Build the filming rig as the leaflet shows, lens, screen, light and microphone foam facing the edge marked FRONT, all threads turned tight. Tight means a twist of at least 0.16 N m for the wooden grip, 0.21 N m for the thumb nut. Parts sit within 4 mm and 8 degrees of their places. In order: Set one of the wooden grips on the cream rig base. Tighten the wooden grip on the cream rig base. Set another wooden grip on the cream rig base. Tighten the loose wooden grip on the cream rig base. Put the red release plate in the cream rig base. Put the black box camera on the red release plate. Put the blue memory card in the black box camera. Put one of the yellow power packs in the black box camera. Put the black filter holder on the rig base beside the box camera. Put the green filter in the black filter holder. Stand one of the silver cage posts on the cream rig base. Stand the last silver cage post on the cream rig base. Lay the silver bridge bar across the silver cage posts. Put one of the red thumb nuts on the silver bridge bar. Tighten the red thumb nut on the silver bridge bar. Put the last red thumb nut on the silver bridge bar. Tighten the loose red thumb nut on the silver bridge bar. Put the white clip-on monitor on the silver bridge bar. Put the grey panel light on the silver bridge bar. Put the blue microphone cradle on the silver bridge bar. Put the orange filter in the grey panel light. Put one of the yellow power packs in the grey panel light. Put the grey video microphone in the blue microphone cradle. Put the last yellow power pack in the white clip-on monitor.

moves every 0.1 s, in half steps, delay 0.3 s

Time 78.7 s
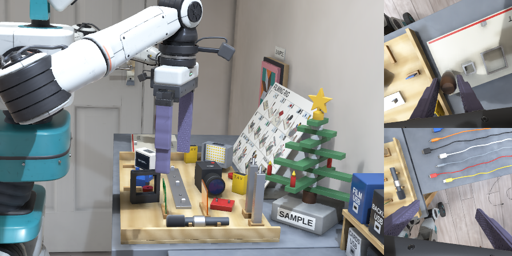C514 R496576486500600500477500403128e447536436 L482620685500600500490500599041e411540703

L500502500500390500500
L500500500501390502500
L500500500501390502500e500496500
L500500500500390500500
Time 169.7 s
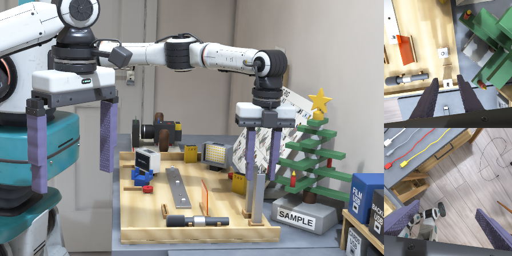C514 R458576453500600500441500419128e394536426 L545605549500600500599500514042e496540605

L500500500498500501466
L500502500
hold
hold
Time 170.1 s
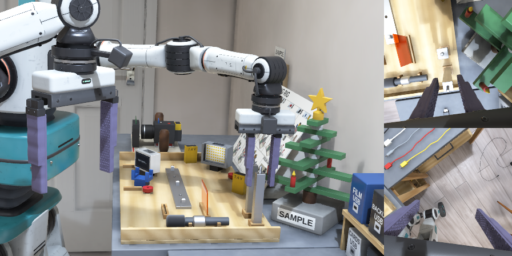C514 R458576453500600500441500419128e394536426 L545607549500600500599500514042e496541605

hold
hold
hold
hold
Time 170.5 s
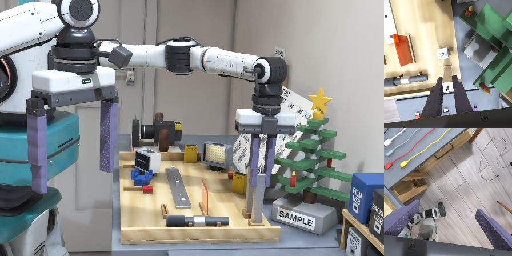C514 R458576453500600500441500419128e394536426 L545607549499600500599501514020e496541605

L500474500
L498444501
L499412506
L497390512
L494378518
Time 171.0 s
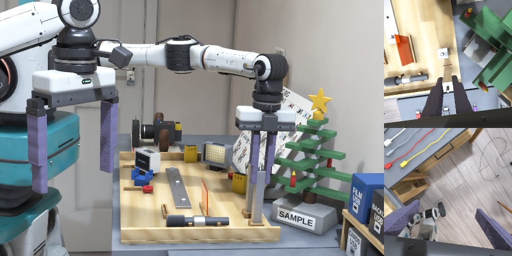C514 R459576453500600500441500419128e394536426 L545604549499600500599501514020e496540605

L492378522
L493388523
L491404527502502499500
L485434542
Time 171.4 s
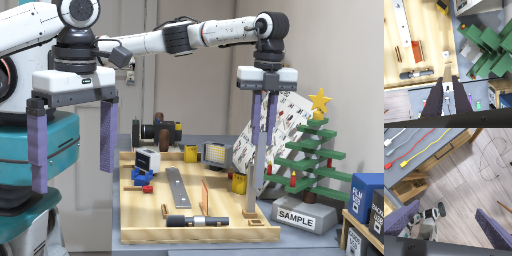C514 R458576453500600500441500419128e394536426 L544580552499600500599501514020e494529606

L480466562500502500500
L474496587498504501500e505490619
L468518604498504501500e495492639
L464542610500504503500e487512638
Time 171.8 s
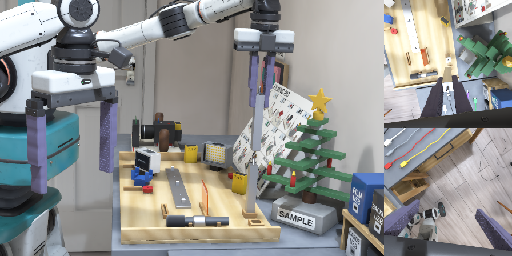C514 R458576453500600500441500419128e394536426 L541561562501600500599499512020e492518614

L463560605500504503500e484528622
L465570601500504503500
L467572600501504502500
L468574599501504502500
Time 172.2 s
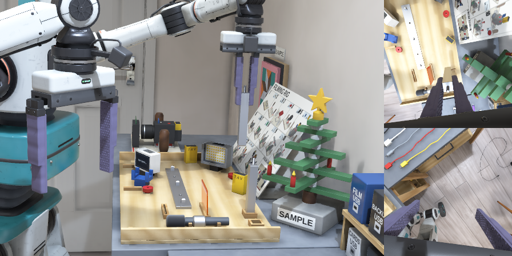C514 R458576453500600500441500419128e394536426 L535567582501600499600499509020e491518637

L468578592
L474584577501502502500
L480586559501504502500
L487572538
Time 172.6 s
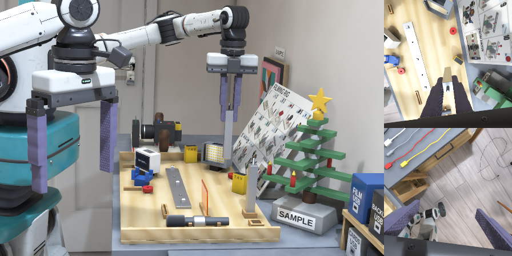C514 R458576453500600500441500419128e394536426 L527586606501600499600499506020e482530666

L493552521
L498526507
hold
hold
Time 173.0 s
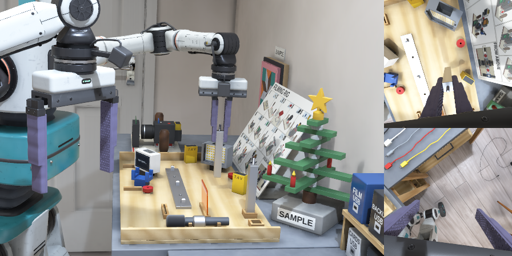C514 R458576453500600500441500419128e394536426 L524602616500600500600500505020e477537674

B500500502
B500500511
B500500528
R501500502 L500500503 B500500544
B500500551
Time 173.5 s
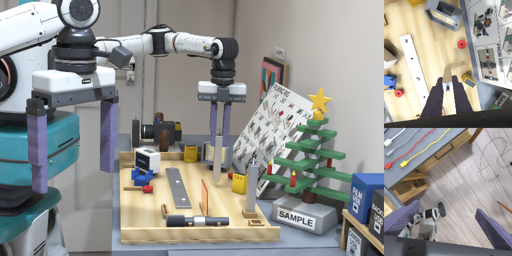C514 R459576454500600500442500419128e396536426 L524603616500600500600500505020e475537675

R501500502 B500500546
R500500500 B500500532
B500500513
R498500497 L500498497
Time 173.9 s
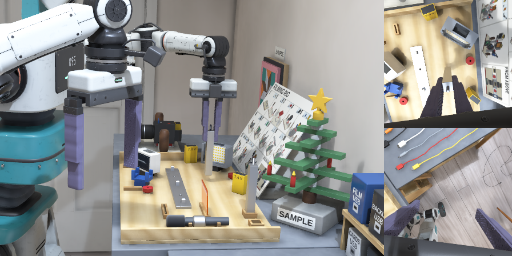C514 R473576463500600500453500412128e416536428 L516603633500600500598500518020e459537685

hold
hold
hold
L500496503
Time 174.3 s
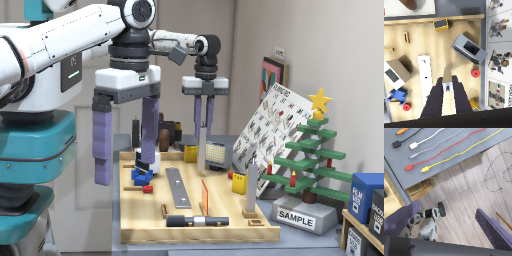C514 R477576466500600500456500410128e419536428 L513603637500600500598500522020e456537687

L497478512
L495456527
L492432542500502500500
L489420554
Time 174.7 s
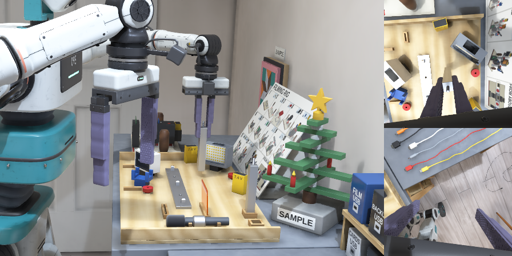C514 R477576466500600500456500410128e418536428 L513603637500600500598500522020e456537687

L487432561500502500500
L481454566500504500500
L470474585501504502500
L461488602501504502500
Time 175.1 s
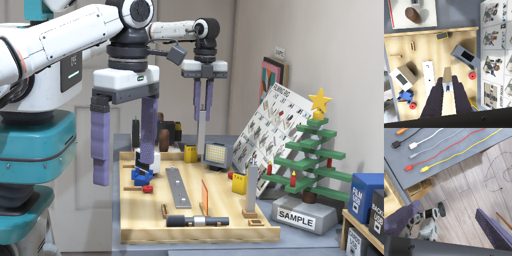C514 R477576466500600500456500410128e419536428 L511587648500600499598500521020e449534691

L450494608500504500500
L442494604500504500500
L435492602503506500500
L433496596
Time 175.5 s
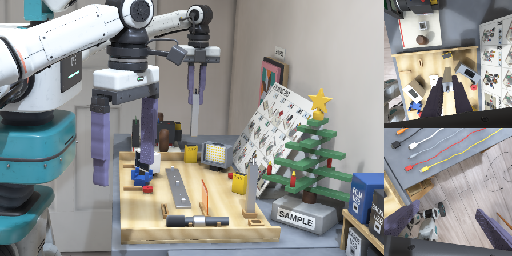C514 R477576466500600500456500410128e418536428 L505583664500600499598500518020e440536696

L438502580501504502500
L447514562
L462540545
L474564531
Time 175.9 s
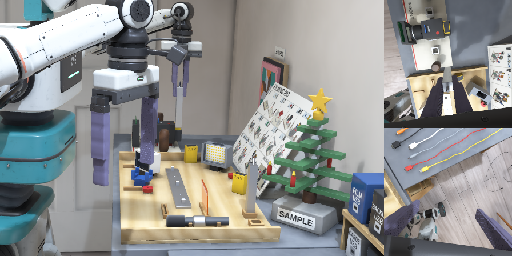C514 R477576466500600500456500410128e418536428 L492581687500600500599500515020e423541701

L481566520500502500500
L486552514
L492530506
L498514501
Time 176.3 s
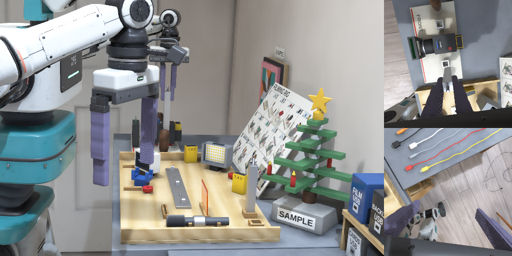C514 R477576466500600500456500410128e418536428 L483590698500600500599500513020e411546702

hold
L500502500
hold
hold
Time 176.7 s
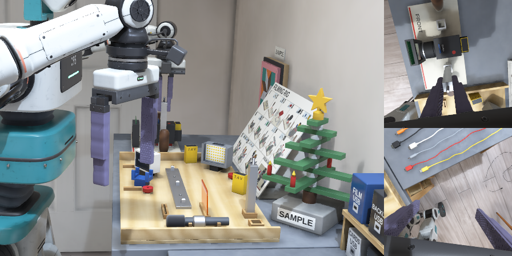C514 R477576466500600500456500410128e419536428 L481598700500600500599500512020e407547702

hold
L500500500
L500504500
L499508498e500508500
L499510498
